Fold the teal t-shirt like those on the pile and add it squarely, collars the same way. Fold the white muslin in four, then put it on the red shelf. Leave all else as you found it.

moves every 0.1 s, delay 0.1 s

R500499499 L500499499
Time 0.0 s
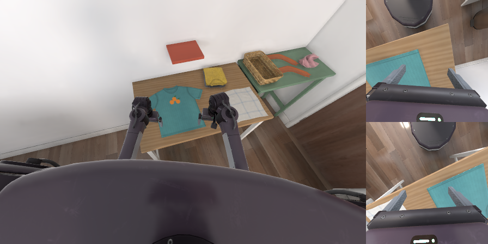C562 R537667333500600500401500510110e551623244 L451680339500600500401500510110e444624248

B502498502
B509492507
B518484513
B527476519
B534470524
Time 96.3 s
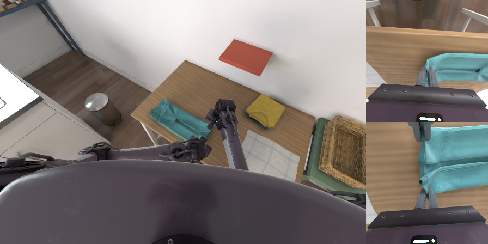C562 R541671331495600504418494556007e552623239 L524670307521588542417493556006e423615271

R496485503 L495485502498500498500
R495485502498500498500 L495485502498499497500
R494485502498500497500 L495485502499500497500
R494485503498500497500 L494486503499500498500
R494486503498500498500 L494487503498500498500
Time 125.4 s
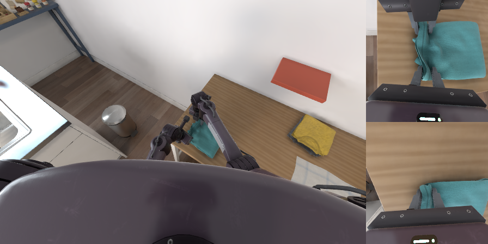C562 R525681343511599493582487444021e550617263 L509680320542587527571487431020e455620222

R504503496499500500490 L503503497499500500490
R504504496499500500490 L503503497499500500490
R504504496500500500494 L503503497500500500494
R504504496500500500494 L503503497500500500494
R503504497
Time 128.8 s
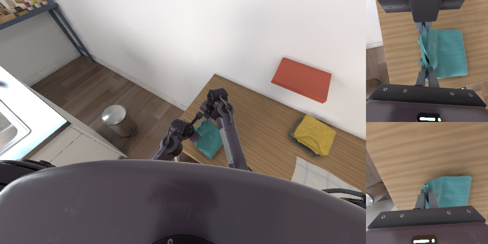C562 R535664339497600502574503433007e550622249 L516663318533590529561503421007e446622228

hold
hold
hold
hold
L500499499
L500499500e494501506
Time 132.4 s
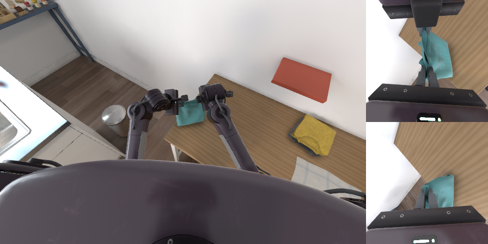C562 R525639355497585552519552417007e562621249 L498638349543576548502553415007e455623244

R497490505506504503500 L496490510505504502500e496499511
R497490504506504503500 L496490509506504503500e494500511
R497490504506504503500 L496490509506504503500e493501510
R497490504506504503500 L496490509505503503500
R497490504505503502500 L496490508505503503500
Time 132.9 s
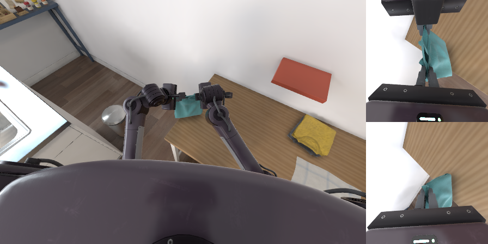C562 R523634358497579562510562422007e566621250 L496633355543573553492562422007e453623249

R497490504505502502500 L497491508506503502500
R497490503505502502500 L497490508506502502500
R497490503505503502500 L496489507505502502500
R497490503505503502500 L497489506505502501500
R497490503505502502500 L497490506505502501500
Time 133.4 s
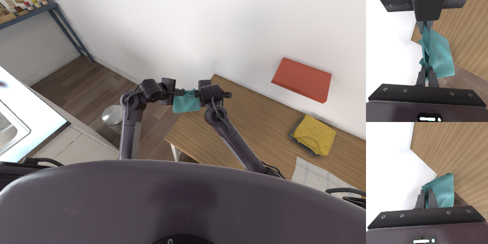C562 R521629361498572569503569428007e569619253 L494628360543569558485569429007e450623253

R497490503505502501500 L497490506505502501500
R497490502505502501500 L497490506504502501500
R497490502504502501500 L496490506504502501500
R497489503504502501500 L497490505504502501500
R497490502504501501500 L497489505504502502500
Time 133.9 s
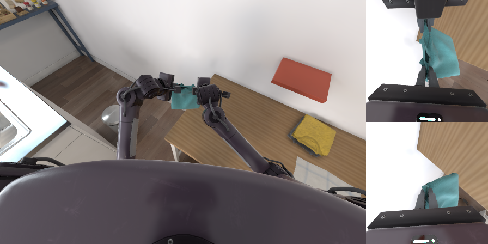C562 R520624363499566575498575434007e573617256 L492623364544565562481574435007e448622256

R497490502504501501500e498499505 L497489505504501501500
R497489502504501501500 L497490504504501501500
R496489502504501501500 L497490504504501501500
R497490501503501501500 L497490503504501501500
R498492501503501500500 L498491503503501500500
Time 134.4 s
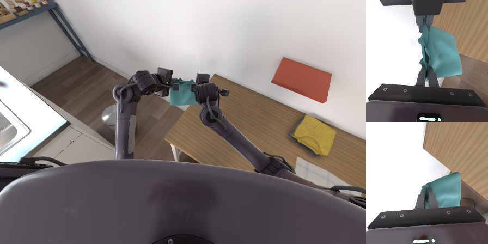C562 R518618365499560580495580440007e574615260 L490617367544562565478578441007e447622259

R499492501503501500500 L498492502502500500500
R499495500 L499495501
R499496499 L499496500501500500500
Le495499503
hold
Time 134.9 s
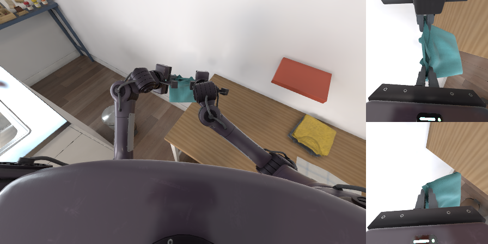C562 R517615365500557582494582443007e576614263 L489614369544559567477580444007e447622260

R499499498
hold
hold
hold
R500499499 B500497497
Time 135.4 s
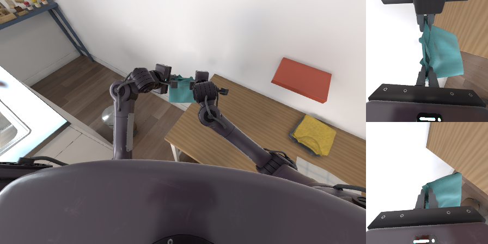C562 R517615365500557582494582443007e576613263 L489614369544559567477580444007e446622260

B500489488
B499479478
R505499498501500501500 L506499498 B498470468
B498461458
B497453450
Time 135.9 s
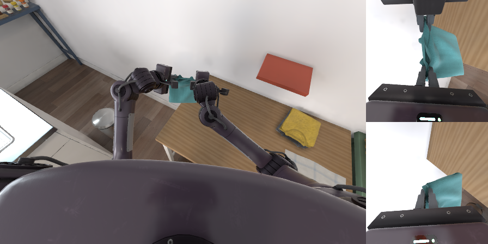C562 R518615365500557582494582443007e574614264 L491614368545559567478580444007e444622259

B497447444
B496443439
B495440435
B495438433
B495438433
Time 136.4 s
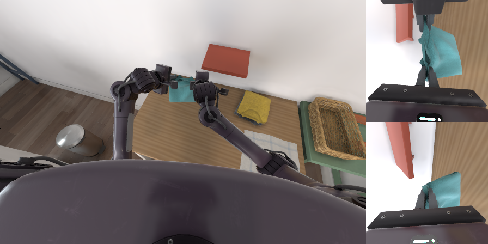C562 R517615365500557582494582443007e572613265 L490614368544559567478580444006e441622258

B495439434
B495442437
B496446441
B496451447
B497458455
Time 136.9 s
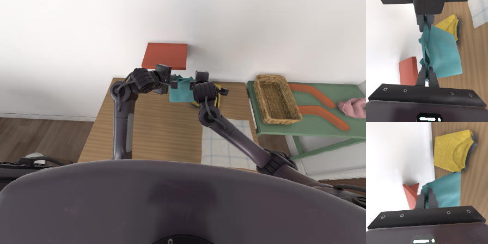C562 R517615365500557582494582443007e571613265 L489614368544559567477580444006e441622259

B498466464
B499476473
L496499500500501500500 B500485483
hold
hold
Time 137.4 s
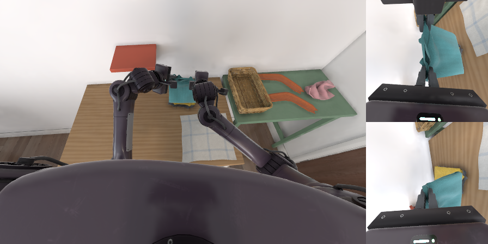C562 R516615366499557582494582443007e574613264 L489614369544559567477580445006e444622261

R498499499
hold
hold
L502499498
hold
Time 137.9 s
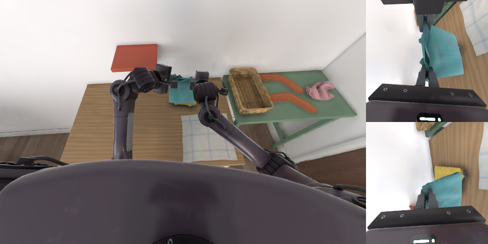C562 R517615365500557582494582443007e576614263 L490614369545559567477580445006e446622261

hold
hold
hold
hold
R500499499
R500499502500499501500 L500499502500499501500
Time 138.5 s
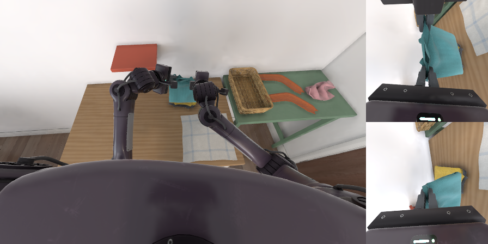C562 R517615365500557582494582443007e576614263 L489614368545559567477580445006e446622261

R500498505500498502500 L499499505500497502500
R499498508500496503500 L499499509501496503500
R499499512501495504500 L500499512501495504500
R500500515501495505500 L500499515501494505500
R500499517501494505500 L500500517501494505500
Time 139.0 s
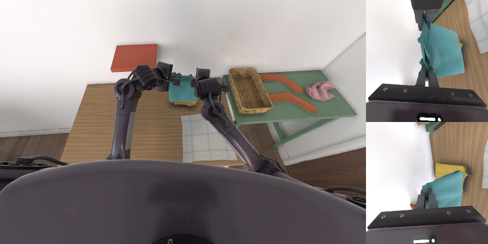C562 R517615370493557582494582443007e567618257 L489614373538561570477579444006e442621263

R501500518501494505500 L500500519501494505500
R501500519501494505500 L500499520501494505500
R501500519501494504500 L500499519501494504500
R502499519501495504500 L501499519501494504500
R502499519500495504500 L502500520501495504500
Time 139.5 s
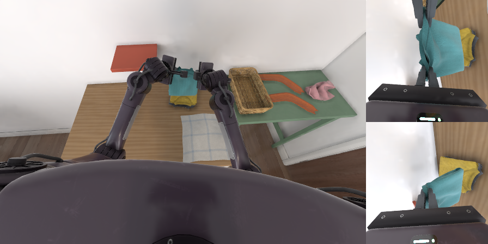C562 R517616381479555581494582443007e552620255 L489615384524563574476578442006e433616274

R503499520500495504500e492491519 L502500521500496503500
R504500521501496504500e498491521 L503500522500496503500
R505500522501496504500e502490523 L505500522501496504500
R504500522500496504500e506488525 L504500522501496504500
R505500522500497503500 L503500522500496503500
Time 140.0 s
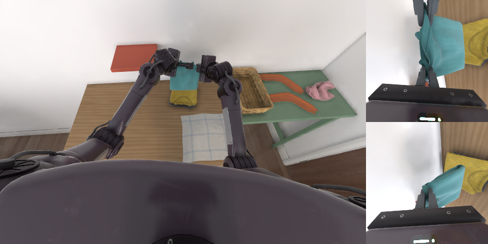C562 R518616393467552579493582443007e547615265 L491615397513564576476576440006e432609286

R506500521500497502500 L504501522500497503500
R505500520500497502500 L504501521500498502500
R504500519500498502500 L503501519500498502500
R504501517 L502501517e510485515
R504501516500500501500 L502501515500499501500e510486514
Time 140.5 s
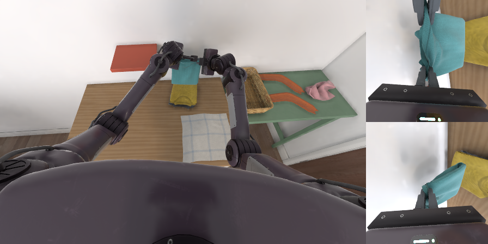C562 R520618405460551576492581442007e549608276 L492617409505565576476575438006e437601296

R504501515 L501502514e511487512
R503501515499500500500 L501502514499499500500e512487511
R503502514 L501502514
R503503513 L501503513
R503503512499500501500 L501503512499500501500
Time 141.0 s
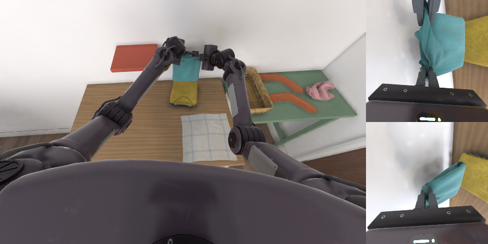C562 R521619414459552575492580441007e551601284 L493618418504566575476574437006e442595301

R503502511 L501503511
R503502510 L501503510
R502503507499500500500 L501503507
R501502505 L500502505499500501500
R501501503 L500501503
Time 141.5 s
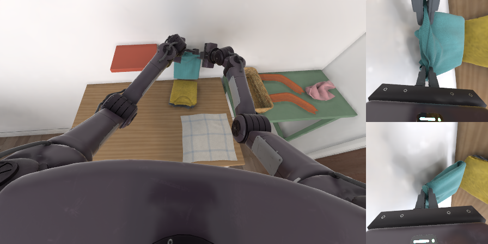C562 R522622421458552574491579439007e552593291 L494621425503567575476573436006e447589305

R501500501 L500501502
hold
hold
hold
hold
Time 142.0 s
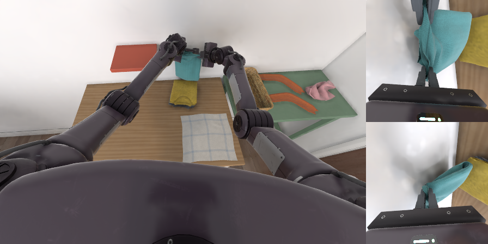C562 R522623423458553574491579439007e552590293 L494622427503567574475572435006e449587306

hold
hold
R500498497
L499498497
R500498496
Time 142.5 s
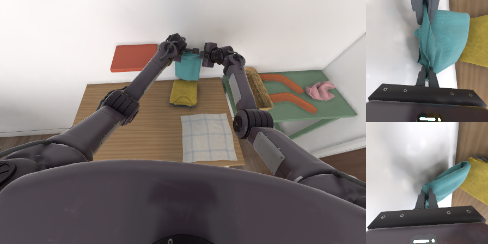C562 R522623423458553574491579439007e552590293 L494622427503567574475572435006e449587306

hold
hold
hold
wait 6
R500500498 L499501499500499500500
R501502499 L499503499500499499500
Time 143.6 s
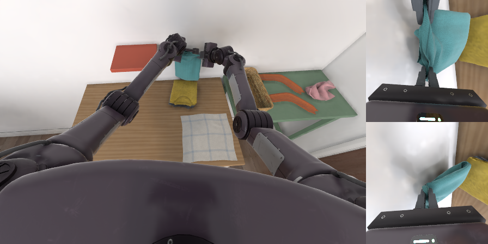C562 R522623423458553574491579439007e552591292 L494622427503567574475572435006e449588306

R501504499 L500505499
R500506498 L499507499
R500508498 L499508498
R500509497 L499508498
R500508497 L499508498
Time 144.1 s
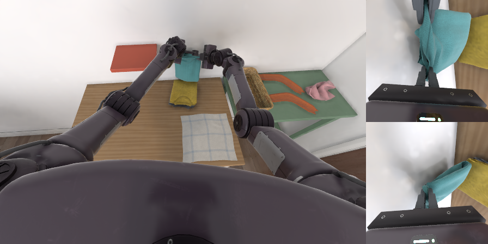C562 R522626423458553574491579439007e553590293 L494625427503567574476572435006e450588305

R500507497 L499508498
R500506497 L499508497
R499506495 L499506496
R499505491 L498506492
R499504487499500500500 L498505488
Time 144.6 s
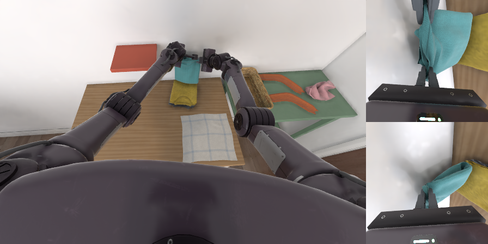C562 R521631423458553574491579439007e553589293 L494630427503567574476572435006e450589305

R498504483 L497504485499500501500
R498504481 L497504483
R499505481499500501500 L498505482499500500500e491509494
R499505483 L498506483e491508494
R498506484 L497507484e493508494
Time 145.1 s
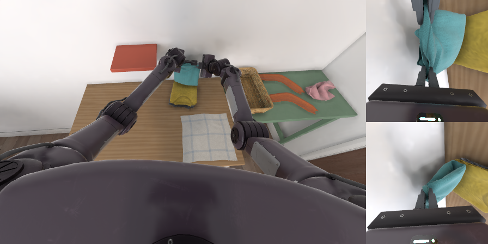C562 R521634415458554573491578438007e552599286 L493633419503568573476571434006e445595301

R498507484499500500500 L497508484499500500500
R498508483e495509489 L498508484
R498509483 L497508484
R498509483500501500500 L497509484499501500500
R498508484499501499500 L498509484
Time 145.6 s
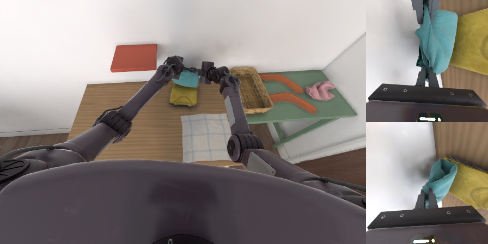C562 R519639407458555573491577437007e550607278 L492638411503569572476571433006e439601295

R498509485 L498508485
R499508486 L498509486499500500500
R499508487499501500500 L498509487499501499500
R499508488 L498508488
R498508488500501499500 L498508488500501499500
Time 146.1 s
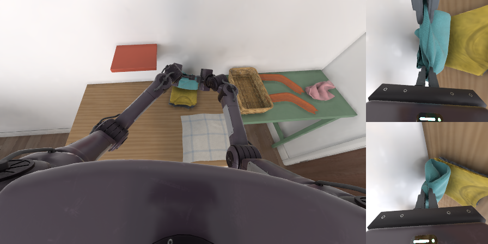C562 R519645400460556572491576436007e549612270 L491644404505570571476570432006e436606290

R498508488500502499500 L498508489499502499500
R499507488499502499500 L498508489499502499500
R499507489499502499500 L499507490500502499500
R499507491499502498500 L499506491500501499500
R500505493 L499505493499501499500
